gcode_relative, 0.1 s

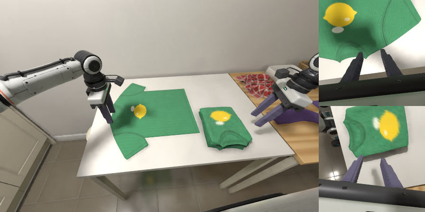R 385 -489 107, 3 25 -97, 88 -46 -9, 50. L 550 122 82, 0 0 -100, -99 12 0, 50. Base. Head -12 47. Camera 148 -17 537, 67 -14 -73, -21 -98 0

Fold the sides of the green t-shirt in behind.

T1 G91 G1 X7.2 Y15.8 Z-7.3 A1.5 B-0.1 C0.6 S49.8
